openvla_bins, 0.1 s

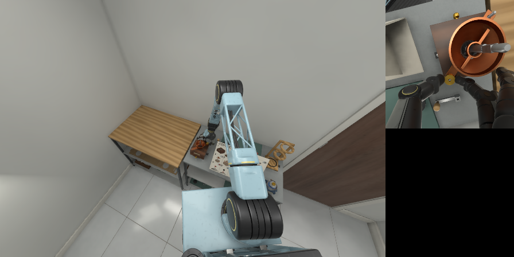R 149 141 1279, -8 67 73, -76 -51 39, 22, tips 0 -24 176, 30 109 169, 0 21 178, -30 109 169. Base. Camera 1187, 0 -64 -77

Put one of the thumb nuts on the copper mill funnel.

128 128 128 128 135 136 11 128 128 128 128 128 128 128 128 128 128 128 128 128 128 128
